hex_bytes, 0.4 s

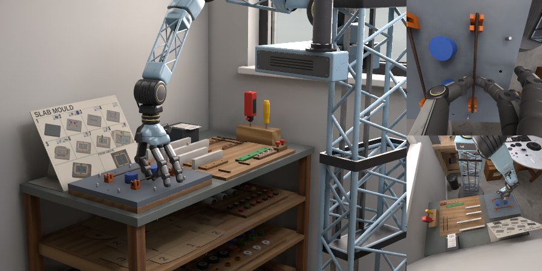R -175 612 2056, -1 100 0, 79 1 -62, 0, tips 0 -13 175, 30 95 176, 0 10 177, -30 94 176. Base. Camera 1543, 0 23 97, 100 1 0

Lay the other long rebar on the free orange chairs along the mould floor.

7FD800857800800800FFF800800800800800800800800800800800800800800800
